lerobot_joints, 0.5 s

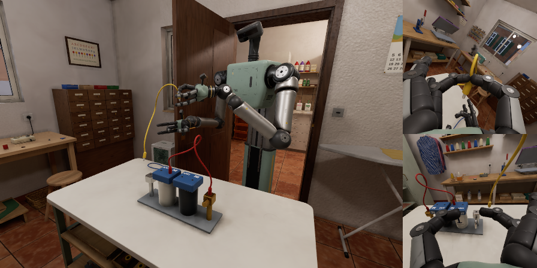R joints -10 11 -6 118 -25 -14 107, 576 -83 295, 85 53 -6, 53 -85 -3, 32, tips 0 -26 129, 23 102 129, 0 24 131, -23 103 129. L joints 21 17 -38 131 5 -49 141, 586 -21 503, 87 -49 -1, -42 -77 48, 0, tips 0 10 129, 23 -77 145, 0 -6 132, -23 -78 145. Torso joints 895. Base. Camera 1045 752 521, -60 -76 -25, -79 62 2
{"right_j1.pos": -10.5, "right_j2.pos": 10.8, "right_j3.pos": -6.0, "right_j4.pos": 117.6, "right_j5.pos": -24.9, "right_j6.pos": -13.7, "right_j7.pos": 106.9, "right_grip.pos": 25, "right_thumb_x.pos": 0.0, "right_thumb_y.pos": -25.7, "right_thumb_z.pos": 129.1, "right_index_x.pos": 23.0, "right_index_y.pos": 102.3, "right_index_z.pos": 128.8, "right_middle_x.pos": 0.0, "right_middle_y.pos": 23.9, "right_middle_z.pos": 130.5, "right_ring_x.pos": -23.0, "right_ring_y.pos": 102.7, "right_ring_z.pos": 129.0, "left_j1.pos": 20.6, "left_j2.pos": 17.3, "left_j3.pos": -37.8, "left_j4.pos": 130.7, "left_j5.pos": 5.2, "left_j6.pos": -49.5, "left_j7.pos": 140.9, "left_grip.pos": 0, "left_thumb_x.pos": 0.0, "left_thumb_y.pos": 9.7, "left_thumb_z.pos": 129.5, "left_index_x.pos": 23.0, "left_index_y.pos": -77.4, "left_index_z.pos": 144.9, "left_middle_x.pos": 0.0, "left_middle_y.pos": -6.5, "left_middle_z.pos": 131.7, "left_ring_x.pos": -23.0, "left_ring_y.pos": -77.9, "left_ring_z.pos": 144.9, "t1.pos": 895.3, "forward.pos": 0.0, "left.pos": 0.0, "turn_left.pos": 0.0}

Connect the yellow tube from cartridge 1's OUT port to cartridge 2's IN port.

{"right_j1.pos": -6.9, "right_j2.pos": 10.4, "right_j3.pos": -7.4, "right_j4.pos": 114.0, "right_j5.pos": -26.4, "right_j6.pos": -13.7, "right_j7.pos": 107.9, "right_grip.pos": 26, "right_thumb_x.pos": 0.0, "right_thumb_y.pos": -26.0, "right_thumb_z.pos": 129.2, "right_index_x.pos": 23.0, "right_index_y.pos": 101.8, "right_index_z.pos": 129.5, "right_middle_x.pos": 0.0, "right_middle_y.pos": 24.0, "right_middle_z.pos": 130.5, "right_ring_x.pos": -23.0, "right_ring_y.pos": 103.0, "right_ring_z.pos": 128.7, "left_j1.pos": 23.7, "left_j2.pos": 10.0, "left_j3.pos": -40.7, "left_j4.pos": 130.6, "left_j5.pos": 22.1, "left_j6.pos": -53.5, "left_j7.pos": 127.8, "left_grip.pos": 0, "left_thumb_x.pos": 0.0, "left_thumb_y.pos": -13.3, "left_thumb_z.pos": 110.0, "left_index_x.pos": 23.0, "left_index_y.pos": -75.9, "left_index_z.pos": 145.8, "left_middle_x.pos": 0.0, "left_middle_y.pos": 28.0, "left_middle_z.pos": 97.7, "left_ring_x.pos": -23.0, "left_ring_y.pos": -75.4, "left_ring_z.pos": 145.9, "t1.pos": 895.7, "forward.pos": 0.0, "left.pos": -0.1, "turn_left.pos": 0.0}
